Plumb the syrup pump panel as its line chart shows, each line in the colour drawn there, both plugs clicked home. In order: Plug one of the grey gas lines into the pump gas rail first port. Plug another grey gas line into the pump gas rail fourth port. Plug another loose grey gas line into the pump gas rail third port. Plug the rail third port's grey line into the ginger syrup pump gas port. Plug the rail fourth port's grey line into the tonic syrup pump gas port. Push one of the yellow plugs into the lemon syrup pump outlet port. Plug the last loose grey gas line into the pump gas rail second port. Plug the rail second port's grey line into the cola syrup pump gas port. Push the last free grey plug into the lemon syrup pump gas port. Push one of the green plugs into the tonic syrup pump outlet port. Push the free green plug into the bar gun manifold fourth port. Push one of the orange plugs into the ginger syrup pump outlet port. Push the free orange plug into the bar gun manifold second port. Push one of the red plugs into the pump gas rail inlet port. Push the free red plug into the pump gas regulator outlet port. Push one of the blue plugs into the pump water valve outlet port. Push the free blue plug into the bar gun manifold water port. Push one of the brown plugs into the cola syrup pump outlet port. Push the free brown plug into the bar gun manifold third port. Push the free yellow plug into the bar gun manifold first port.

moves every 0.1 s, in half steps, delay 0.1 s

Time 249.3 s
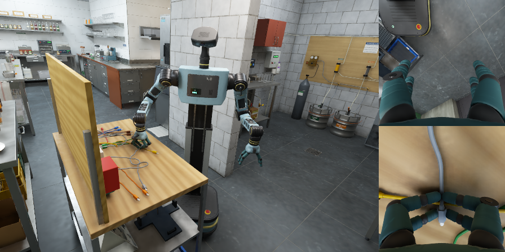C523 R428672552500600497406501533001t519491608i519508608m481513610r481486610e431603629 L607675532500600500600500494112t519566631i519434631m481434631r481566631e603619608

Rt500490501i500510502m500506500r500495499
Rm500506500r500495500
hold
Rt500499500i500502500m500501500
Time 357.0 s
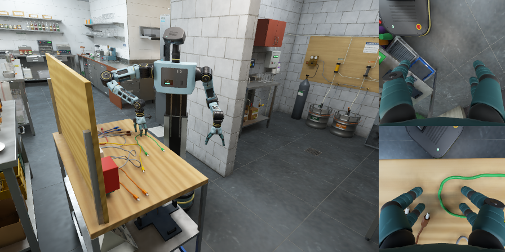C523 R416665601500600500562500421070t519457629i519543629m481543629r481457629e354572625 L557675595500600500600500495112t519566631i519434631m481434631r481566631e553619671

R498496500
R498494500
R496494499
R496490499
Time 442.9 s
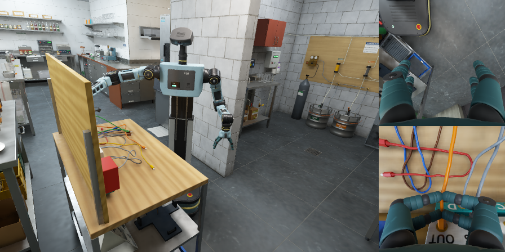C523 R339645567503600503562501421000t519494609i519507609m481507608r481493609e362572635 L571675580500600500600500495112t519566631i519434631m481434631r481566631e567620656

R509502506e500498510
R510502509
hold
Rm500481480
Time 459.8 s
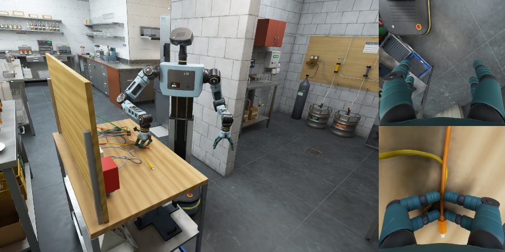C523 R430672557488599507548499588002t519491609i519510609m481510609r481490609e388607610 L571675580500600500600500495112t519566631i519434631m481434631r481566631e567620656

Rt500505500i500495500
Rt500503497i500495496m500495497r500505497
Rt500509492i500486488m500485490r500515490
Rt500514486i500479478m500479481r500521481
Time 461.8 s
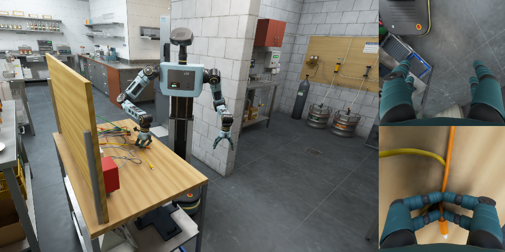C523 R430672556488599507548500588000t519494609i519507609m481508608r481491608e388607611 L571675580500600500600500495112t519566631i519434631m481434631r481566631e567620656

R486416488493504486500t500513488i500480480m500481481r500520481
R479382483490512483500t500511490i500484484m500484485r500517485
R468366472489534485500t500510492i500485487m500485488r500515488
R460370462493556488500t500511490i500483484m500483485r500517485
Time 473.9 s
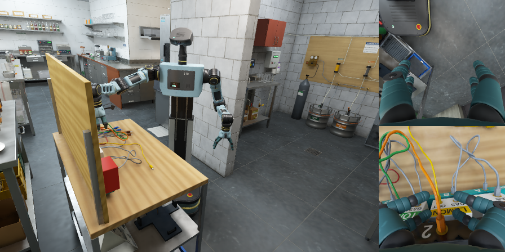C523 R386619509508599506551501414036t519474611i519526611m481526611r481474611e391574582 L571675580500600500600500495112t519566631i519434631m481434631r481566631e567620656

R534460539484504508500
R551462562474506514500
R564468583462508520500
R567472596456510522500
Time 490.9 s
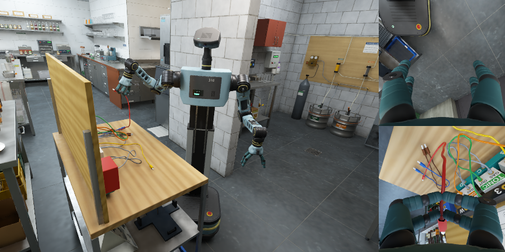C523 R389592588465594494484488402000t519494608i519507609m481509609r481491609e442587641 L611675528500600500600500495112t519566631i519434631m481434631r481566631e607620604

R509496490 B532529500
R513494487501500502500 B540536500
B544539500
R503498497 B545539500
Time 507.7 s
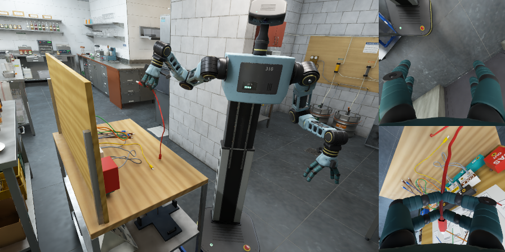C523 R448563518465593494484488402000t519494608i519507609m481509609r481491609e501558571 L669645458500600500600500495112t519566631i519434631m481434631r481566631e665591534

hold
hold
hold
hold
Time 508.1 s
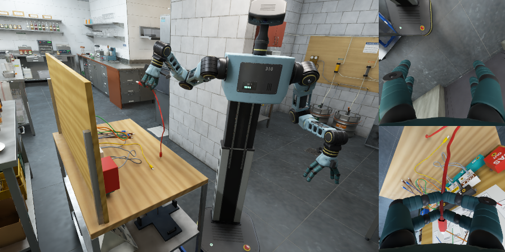C523 R448563517465593494484488402000t519494608i519507609m481509609r481491609e500558571 L669645457500600500600500495112t519566631i519434631m481434631r481566631e665591533

hold
hold
hold
hold
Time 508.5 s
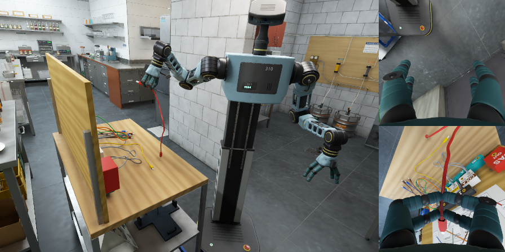C523 R448563517465593494484488402000t519494608i519507609m481509609r481491609e500558571 L669645457500600500600500495112t519566631i519434631m481434631r481566631e665591533

hold
hold
R506526499501500494500
R511554497501502486500
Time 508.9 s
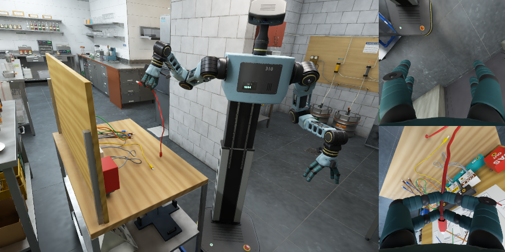C523 R448563517465593494484488402000t519494608i519507609m481509609r481491609e500558571 L669645457500600500600500495112t519566631i519434631m481434631r481566631e665591533

R516590494503502478500
R520614493505502472500
R521628489505500472500
R522632485505496472500
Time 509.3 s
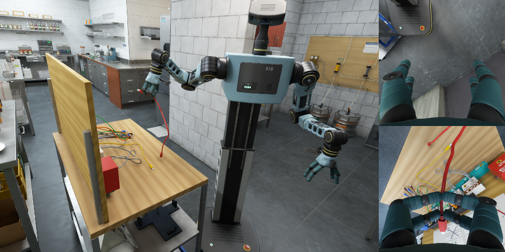C523 R450575516474597496482491402000t519494608i519507609m481509609r481491609e504560571 L669645457500600500600500495112t519566631i519434631m481434631r481566631e665591533

R522632477504492474500
R524632471503490478500
R523632466503488480500e505536479
R521628464502486482500e506548468
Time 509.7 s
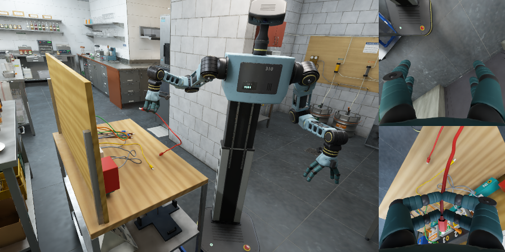C523 R453598513489599499484497401000t519494608i519507609m481509609r481491609e506564570 L669645457500600500600500495112t519566631i519434631m481434631r481566631e665591533

R519612465501486486500e501544469
R515592471503486488500e498532475
R511558482e495516486
hold
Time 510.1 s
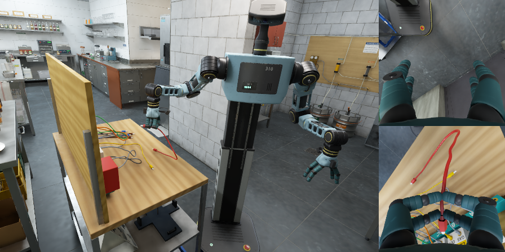C523 R457618508499600500492500400000t519494608i519507609m481509609r481491609e507570566 L669645457500600500600500495112t519566631i519434631m481434631r481566631e665591533

hold
hold
hold
hold
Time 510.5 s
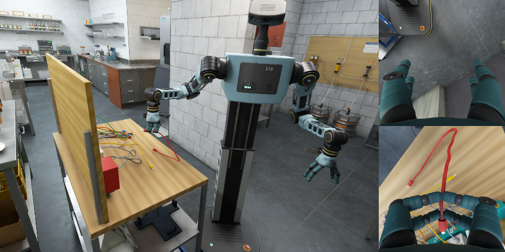C523 R457621507500600500494500400000t519494608i519507609m481509609r481491609e506571565 L669645457500600500600500495112t519566631i519434631m481434631r481566631e665591533

hold
hold
hold
hold
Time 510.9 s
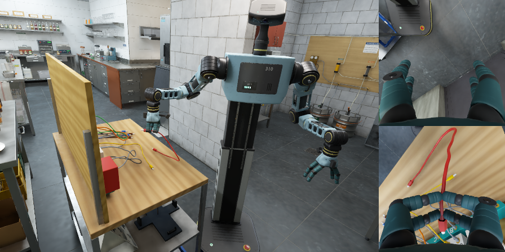C523 R457621507500600500494500400000t519494608i519507609m481509609r481491609e506571565 L669645457500600500600500495112t519566631i519434631m481434631r481566631e665591533

R496508481500492500500
R489518458500480500500
R480536421500462500500
R471550390500446500500
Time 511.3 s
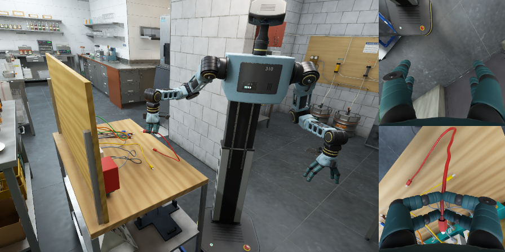C523 R457622505500600500496500400000t519494608i519507609m481509609r481491609e504572563 L669645457500600500600500495112t519566631i519434631m481434631r481566631e665591533

R466560368500436500500
R463562362498432500500
R463566362498432501500
R464572368498436501500
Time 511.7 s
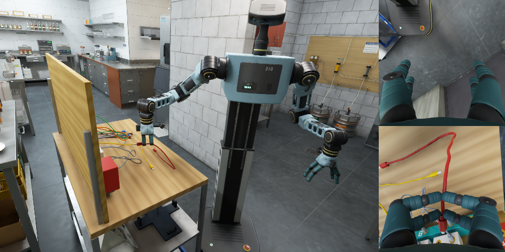C523 R452632485501600501530501405000t519494608i519507609m481509609r481491609e489573551 L669645457500600500600500495112t519566631i519434631m481434631r481566631e665591533

R467590389498448501500
R467608416498462501500
R465608442
R463594458497490503500
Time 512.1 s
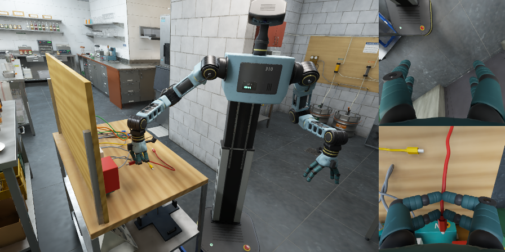C523 R447644467501600501556501417000t519494608i519507609m481509609r481491609e478575531 L669645457500600500600500495112t519566631i519434631m481434631r481566631e665591533

R461568466
R464544469
R471524475
R481512483
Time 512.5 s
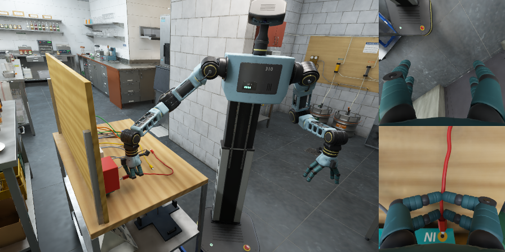C523 R440659459501600501562500421000t519494608i519507609m481509609r481491609e478578518 L669645457500600500600500495112t519566631i519434631m481434631r481566631e665591533

R490504491
hold
hold
R502498500
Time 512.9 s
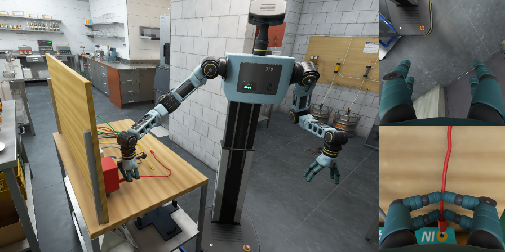C523 R436662456500600500562500421000t519494608i519507609m481509609r481491609e478578513 L669645457500600500600500495112t519566631i519434631m481434631r481566631e665591533

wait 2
R500500500
R497502497498502501500
R493502496498504501500
R491502496500506502500
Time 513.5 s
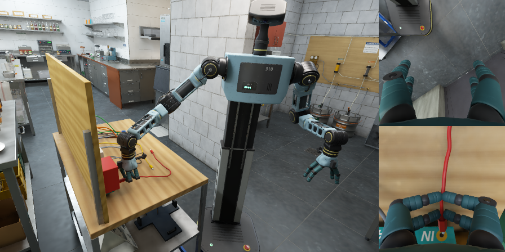C523 R436662456500600500562500421000t519494608i519507609m481509609r481491609e479578512 L669645457500600500600500495112t519566631i519434631m481434631r481566631e665591533

R489500493
R490500491
R490502491
R492504492
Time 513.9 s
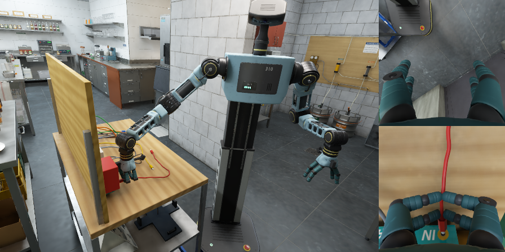C523 R434662455499600500560500420000t519494608i519507609m481509609r481491609e479578510 L669645457500600500600500495112t519566631i519434631m481434631r481566631e665591533

R491502494
R491498494
R492496492
R490496491
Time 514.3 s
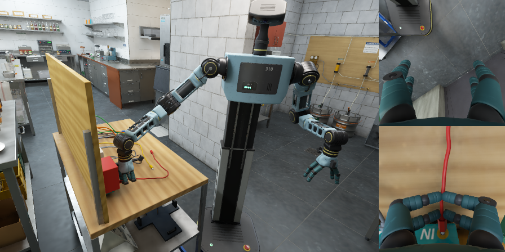C523 R433663453499600500560500420000t519494608i519507609m481509609r481491609e479577506 L669645457500600500600500495112t519566631i519434631m481434631r481566631e665591533

R488496489
R484496488
R484498488
R484498488
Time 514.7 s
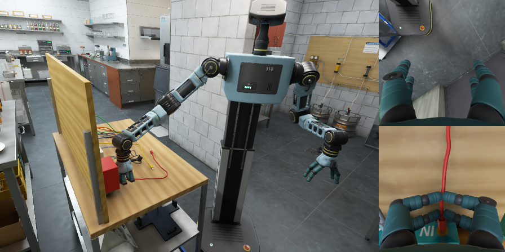C523 R431663452499600500560500420000t519494608i519507609m481509609r481491609e479577503 L669645457500600500600500495112t519566631i519434631m481434631r481566631e665591533

R482498488
R479498485
R478498482
R479498483
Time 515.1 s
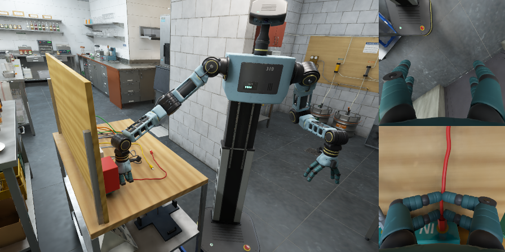C523 R430663451499600500560500420000t519494608i519507609m481509609r481491609e479576499 L670646458500600500600500495112t519566631i519434631m481434631r481566631e665591533

R476498482
R470498478
R493508494
hold
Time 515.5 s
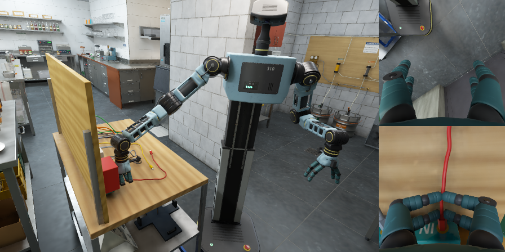C523 R430663451499600500560501420000t519494608i519507609m481509609r481491609e479574495 L670646458500600500600500495112t519566631i519434631m481434631r481566631e665591533

hold
hold
R491500494
hold
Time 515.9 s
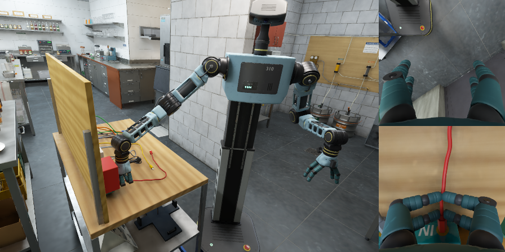C523 R430664451498600499560501420000t519494608i519507609m481509609r481491609e479576499 L669645458500600500600500495112t519566631i519434631m481434631r481566631e665591533

hold
R495502497
R501502502
R503502503
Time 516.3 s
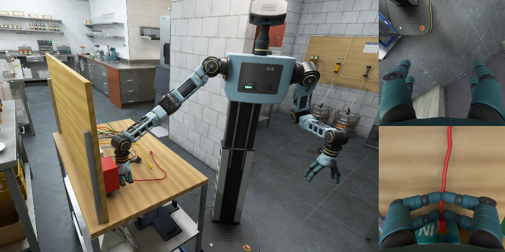C523 R430664451498600499560501420000t519494608i519507609m481509609r481491609e479576499 L670646458500600500600500495112t519566631i519434631m481434631r481566631e665591533

R503502503
hold
R503500503
hold
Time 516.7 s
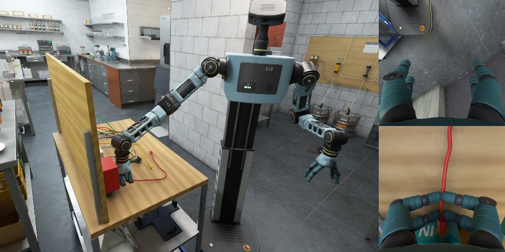C523 R430664451498600499560500420000t519494608i519507609m481509609r481491609e479576502 L669645457500600500600500495112t519566631i519434631m481434631r481566631e665591533

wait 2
Rt500512488i500481480m500479479r500521480
Rt500503495i500491491m500490490r500510490
Rt500488501i500509500m500507499r500493499
Rt500483503i500519502m500517502r500483502
Rt500479504i500522504m500519503r500481503
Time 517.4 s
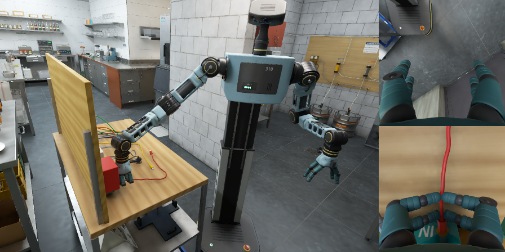C523 R430664451499600500560500420006t519488608i519510608m481511608r481488607e479576501 L669645457500600500600500495112t519566631i519434631m481434631r481566631e665591533

Rt500488502i500514502m500513502r500486503
Rt500496501i500506501r500495501
Ri500501500m500501500
hold
hold
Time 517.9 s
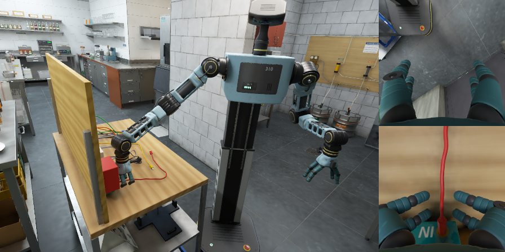C523 R430664451499600500560501420037t519474611i519526611m481526611r481474611e479576501 L669645457500600500600500495112t519566631i519434631m481434631r481566631e665591533

R501496502
hold
Rt500500499
R503494503
R505486505
R510472509
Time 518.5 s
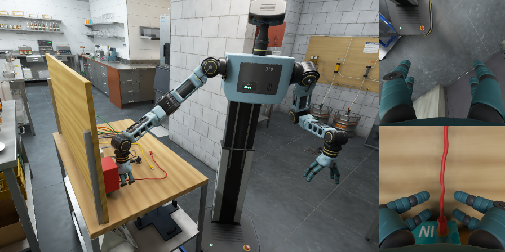C523 R430664451499600500560501420037t519474611i519526611m481526611r481474611e479576502 L669645457500600500600500495112t519566631i519434631m481434631r481566631e665591533

R528458521500500498500
R561450548
R583438565
R584412568501500496500
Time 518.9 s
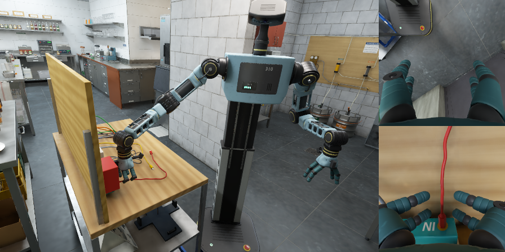C523 R434658454499600500559501420036t519474610i519526611m481526611r481474611e477577512 L669645457500600500600500495112t519566631i519434631m481434631r481566631e665591533

R566384551
R540362530
R519352515503502497500e488468542
R507348512503508497500
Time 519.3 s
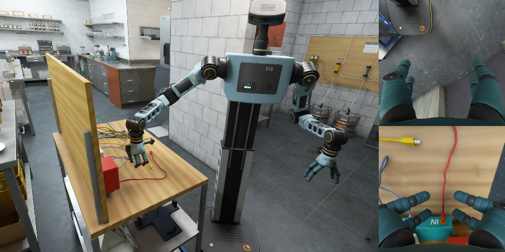C523 R445644463499600500559500420036t519474610i519526611m481526611r481474611e476572532 L669645457500600500600500495112t519566631i519434631m481434631r481566631e665591533

R504366528502522499500
R505412557502548499500
R506464586502570499500
R508506603502586499500
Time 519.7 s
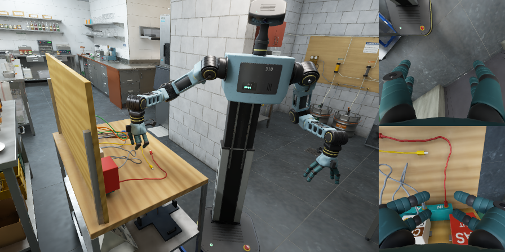C523 R446619467500600500550500414036t519474610i519526611m481526611r481474611e476569538 L669645457500600500600500495112t519566631i519434631m481434631r481566631e665591533

R507528609502590499500
R507538609502592500500
R507542609502592500500
R509542609502592500500
